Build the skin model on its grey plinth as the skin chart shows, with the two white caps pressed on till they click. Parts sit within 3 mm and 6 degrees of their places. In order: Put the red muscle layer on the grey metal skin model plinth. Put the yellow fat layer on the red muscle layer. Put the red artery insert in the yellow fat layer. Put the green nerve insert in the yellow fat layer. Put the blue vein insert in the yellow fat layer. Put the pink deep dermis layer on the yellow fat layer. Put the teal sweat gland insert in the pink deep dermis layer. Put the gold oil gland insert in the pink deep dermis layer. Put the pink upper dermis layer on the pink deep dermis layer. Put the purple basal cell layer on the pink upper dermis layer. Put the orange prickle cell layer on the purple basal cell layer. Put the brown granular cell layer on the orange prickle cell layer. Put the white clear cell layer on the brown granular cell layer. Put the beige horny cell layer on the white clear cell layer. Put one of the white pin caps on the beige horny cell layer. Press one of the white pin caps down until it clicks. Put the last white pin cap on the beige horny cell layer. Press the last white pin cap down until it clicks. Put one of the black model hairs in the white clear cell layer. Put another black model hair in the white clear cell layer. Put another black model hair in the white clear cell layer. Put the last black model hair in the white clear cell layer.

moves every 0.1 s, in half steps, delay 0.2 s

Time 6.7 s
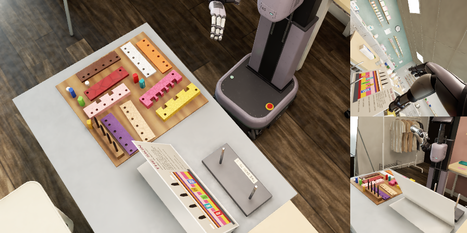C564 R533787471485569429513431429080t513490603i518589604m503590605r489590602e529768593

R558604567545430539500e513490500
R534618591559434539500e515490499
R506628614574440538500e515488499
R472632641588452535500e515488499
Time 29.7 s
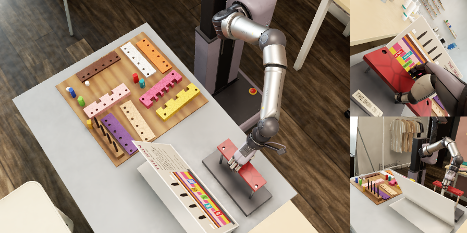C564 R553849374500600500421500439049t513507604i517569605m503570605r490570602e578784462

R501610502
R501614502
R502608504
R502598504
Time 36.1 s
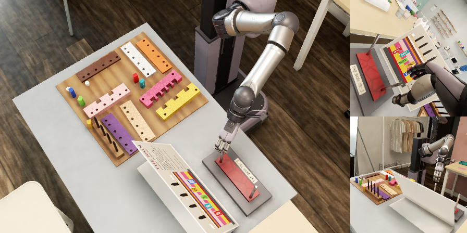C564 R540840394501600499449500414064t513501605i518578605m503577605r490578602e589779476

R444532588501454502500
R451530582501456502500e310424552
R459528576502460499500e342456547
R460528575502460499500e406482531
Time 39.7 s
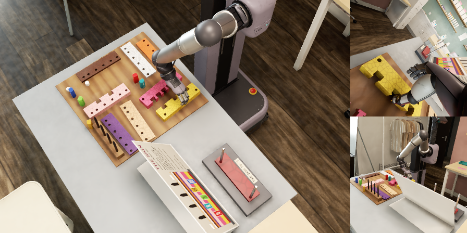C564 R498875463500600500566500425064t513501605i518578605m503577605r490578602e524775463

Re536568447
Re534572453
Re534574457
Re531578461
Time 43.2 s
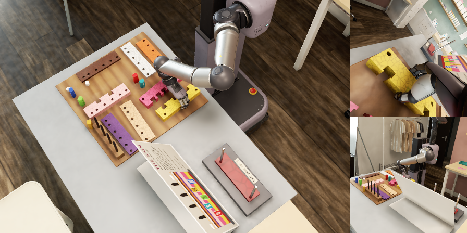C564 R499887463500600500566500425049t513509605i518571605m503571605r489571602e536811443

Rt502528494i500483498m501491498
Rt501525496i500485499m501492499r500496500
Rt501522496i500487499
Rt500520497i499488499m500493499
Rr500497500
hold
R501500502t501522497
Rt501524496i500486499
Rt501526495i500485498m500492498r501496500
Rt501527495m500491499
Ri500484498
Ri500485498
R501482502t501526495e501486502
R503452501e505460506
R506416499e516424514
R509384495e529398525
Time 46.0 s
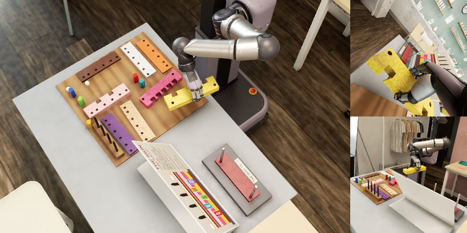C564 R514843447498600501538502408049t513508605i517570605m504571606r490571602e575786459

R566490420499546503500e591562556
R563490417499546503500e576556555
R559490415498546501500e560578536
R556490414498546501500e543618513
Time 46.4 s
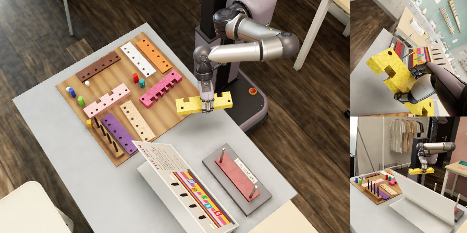C564 R526841433497600502511502401049t513508605i517570605m504571606r490571602e594796468

R556492412498546501500e525628500
R555494410499546503500e511608499
R552492410498546501500e499580494
R547490410498546501500e492554489
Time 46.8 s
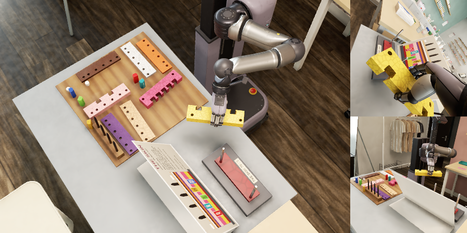C564 R536840418497600503482502402049t513508605i517570605m504571606r490571602e602813472

R545490409498546501500e482534478
R542490408499546503500
R541490406499546503500
R541490406499546503500e460494453
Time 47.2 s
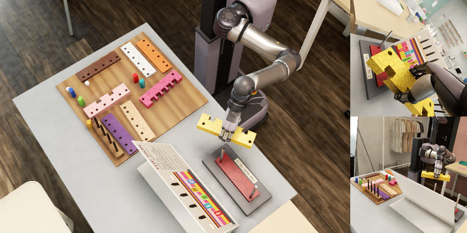C564 R543839403497600504459502409049t513508605i517570605m504571606r490571602e601824470

R538490408498546501500e453480450
R535490412498546501500
R527498427498538501500
R520512451496524502500
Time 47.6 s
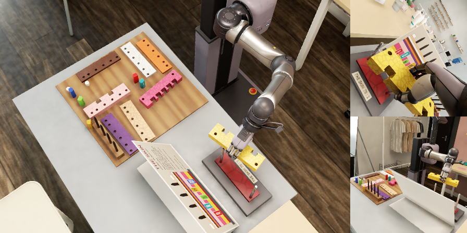C564 R551838383496600506432502426049t513508605i517570605m504571606r490571602e595824462

R512520476
hold
hold
R499498503
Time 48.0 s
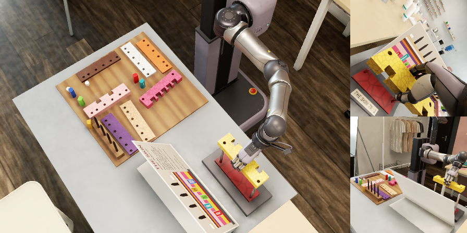C564 R555840373496600506421500439049t513508605i517570605m504571606r490571602e587820456

hold
hold
hold
hold
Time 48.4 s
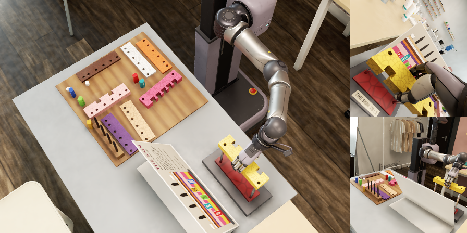C564 R555841372496600505421500439049t513508605i517570605m504571606r490571602e587821456

hold
hold
R501494506i501486499r499497499
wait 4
R498504501500504500500
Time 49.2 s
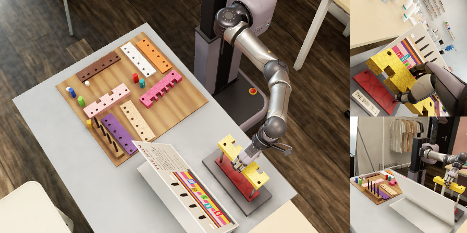C564 R555841372496600505421500439049t513508605i519570606m504571606r489571602e587821456

R496510500497506499500
R496516500
R498514501
R501510502
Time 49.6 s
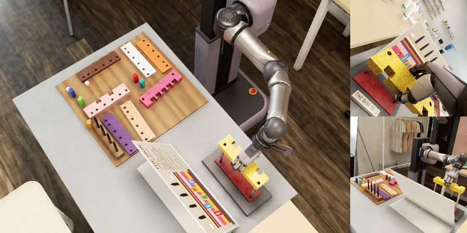C564 R555842372496600505420500441049t513508605i519570606m504571606r489571602e587821456

R502508504
hold
hold
hold
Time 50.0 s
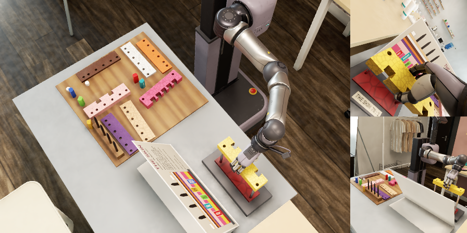C564 R555845372497600504419500441049t513508605i519570606m504571606r489571602e587823456

Rt500525495m499492498r501496500
hold
R500498504
R500512504
R499532503e501526506
R499560503t500524496i499487498e501542506
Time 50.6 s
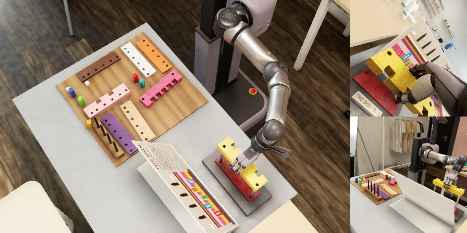C564 R555845372497600504419500441049t513508604i519570606m503571605r490571602e588823456

R499582503
R501598502
R502604504t500523497i500488499m501493499
R500600504t500522497e495554512
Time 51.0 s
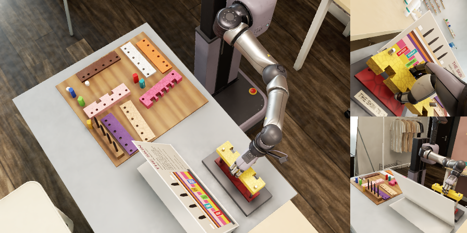C564 R555857372497600504419500441049t513508604i518570605m503571605r490571602e588829457

R500588504i500489499r500497500
R499564503i499488499
R501540502t500525496i499487499
R499518503t500526495m500492498r500496500
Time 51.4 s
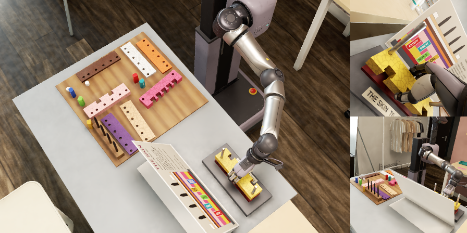C564 R555875372497600504419500441050t513508605i518570605m504571605r490571602e588838459

Ri500486498
Rt500526495
hold
hold
R502498504t500514499i500493500m500496500r500498500
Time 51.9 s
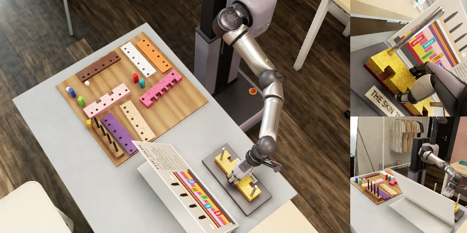C564 R555879372497600504419500441049t513508605i518570605m503571605r489571602e587840459

Rt500501500i500500501m500500501r500500501
Rt500499500i500502500m500502500r500502500
Rt500497500i500502500m500502500r500503500
Rt500496500i500503500m500503500r500504499
Rt500493500i500506500m500506500r500506500
Rt500495500i500505500m500504500r500504500
Rt500498500
hold
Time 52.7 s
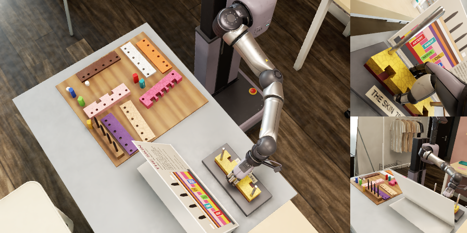C564 R555879372497600504419500441060t513503605i518575606m503575606r489576602e587840459

Ri499500500
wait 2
R499468503
R497436506
R483406520e517466502
R472400537t500503500i500497500m500496500r500496500e522474511
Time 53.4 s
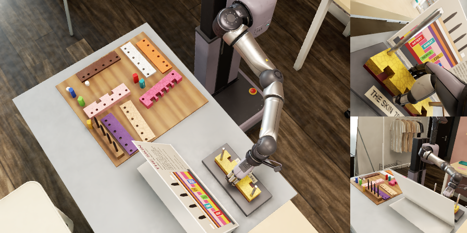C564 R555876372497600504419500441064t513501605i517578606m503577606r489578602e587840459

R459418551500490500500t500511500i500489500m500489500r500489500
R452444559500480500500t500511500i500489500m500488500r500488500
R441472569500470500500t500511500i500489500m500488500r500488500
R432486581499464498500t500509500i500495500m500494500r500495500e529502530
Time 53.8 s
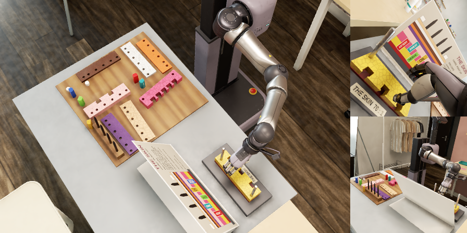C564 R549861378497600504421500439051t513507605i517571606m503570606r489571602e591835461

R421494591499464498500t500503500i500495500m500496500r500495500e522506525
R415498596500464500500t500503500i500496500e512506514
R413500597500466500500t500502499m500498499e501502502
R412500600500464500500t500509498i500494499m500496499e489496488
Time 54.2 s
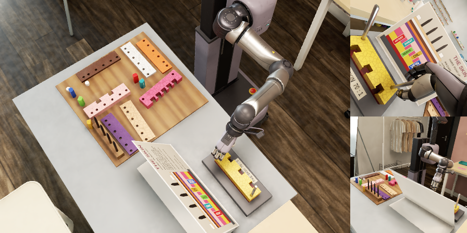C564 R537858392498600502435500424034t513516605i517563606m503562606r489562602e596835466

R412500600500464500500t500501500i501500500m500499500e475498475
R412500600501464502500m500501500e465498464
R412500600501466502500i500502500e450494452
R412500600500466500500e434494442
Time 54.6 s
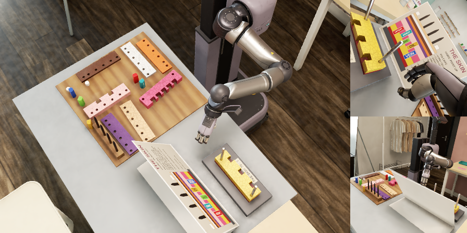C564 R522859409498600501453500412026t513520604i518559605m503559605r489561602e595835465

R414500599500466500500e412490436
R412500600500466500500e398476431
R412498600500466500500e387440431
R412498600500464500500e374414435
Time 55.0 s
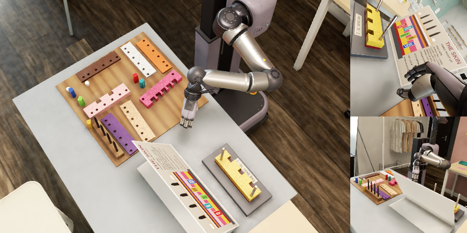C564 R506859427497600501473500404030t513518605i517560605m503561605r489561602e584834455

R414500599502464499500
R414500599502464499500e346406468
R414500599502466499500e339400490
R415500601500466500500e337400511
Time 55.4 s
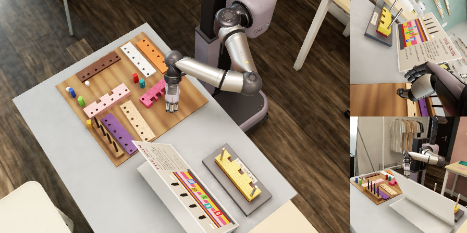C564 R493859442498600500491500400030t513518605i517560605m503561605r489561602e562822444

R413502602500466500500e339428528
R413500602500466500500e342444547
R412502600502464499500e353462557
R415502601502464499500e364476567
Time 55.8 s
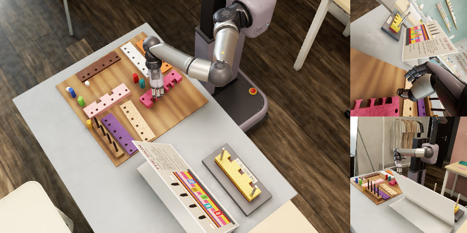C564 R475860462499600499515499401030t513518605i517560605m503561605r489561602e534806445

R414502599501466502500e375494572
R418502597501468502500e388510575
R429514585500470500500e406528567
R447526566502474499500e427542554
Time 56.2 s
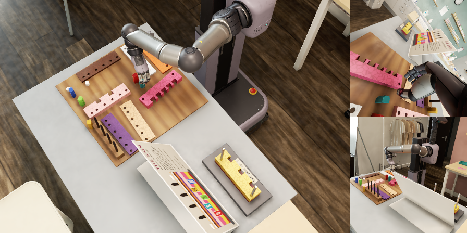C564 R460860479500600499536499407030t513518605i517560605m503561605r489561602e508801456

R465540541e453540536
R482544521501494502500
R493532508
hold
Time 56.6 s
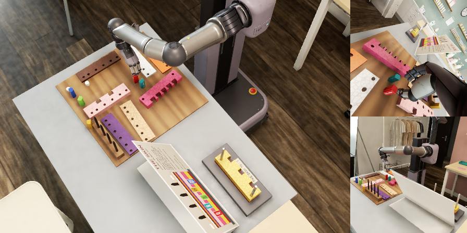C564 R450866491501600500549499413030t513518605i517560605m503561605r489561602e494807466

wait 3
R503498501
R504500498
hold
hold
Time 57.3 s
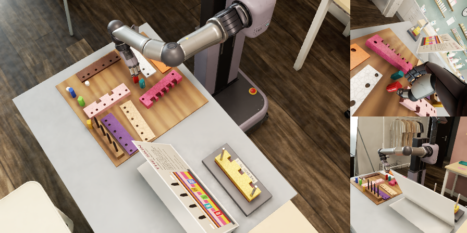C564 R449869491500600499548499413030t513518605i517560605m503561605r489561602e493809468

R504498498
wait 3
R501520497500498500500
R499542494
R501556493
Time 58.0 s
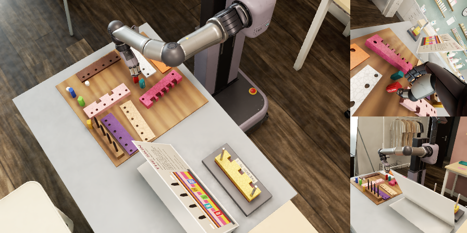C564 R450869491500600499548500413030t513518605i517560605m503561605r489561602e493808468

R501552497
R504534500501500502500
R503514501
hold
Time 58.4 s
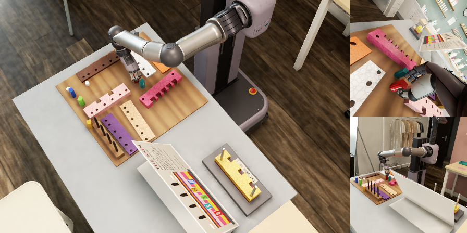C564 R449877490500600500549499413030t513518605i517560605m503561605r489561602e492811469

R502498499t500505500i500496500m500496500r500495500
Rt500513500i500489500m500488500r500488500
Ri500489500
Rt500504499i500498500m500499500r500495499
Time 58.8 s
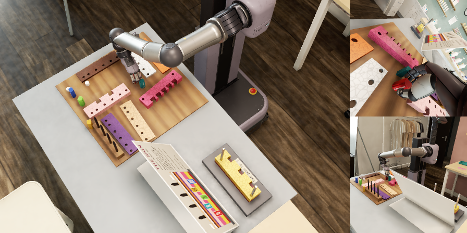C564 R449879490500600500549500413028t513519605i517560605m503560605r489560602e491811469

Rt500508497i500497498m500500499r500497499
Rt501513495i500494497m500498498r500499500
Rt501513495i500492497m500496498
Rt501511496m500495498
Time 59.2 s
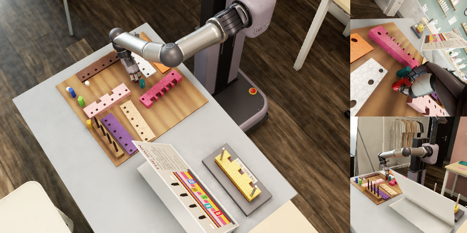C564 R449879490500600500549500413014t513527604i517553605m503554605r489550602e491811469

hold
Rt501511497
hold
hold
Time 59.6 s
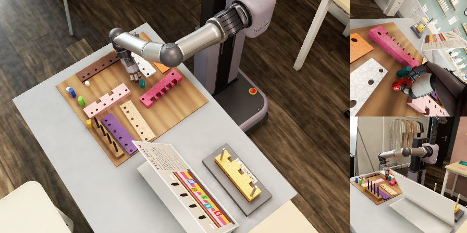C564 R449879490500600500549500413012t513528604i518553605m503554605r489549602e491811469

R504468498
R507436496
R517404484
R533394472
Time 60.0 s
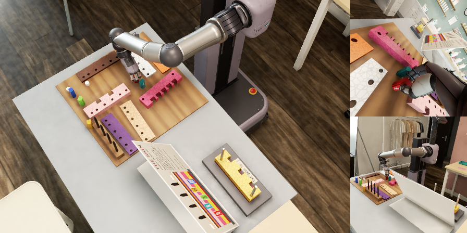C564 R449878490500600500549500413013t513528604i518553605m503553605r489549602e492811468

R545406456500508500500e555424471
R555428446499518498500e568404478
R565448434499528498500e583398481
R574458425499532498500e598414476
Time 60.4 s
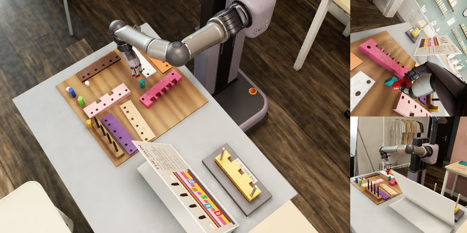C564 R452863487499600500549500413012t513528604i518553605m503553605r489549602e498802464

R582464414500532500500e615434469
R589468408500532500500e627450467
R592470404499532498500e636462471
R593470406499532498500e640474479
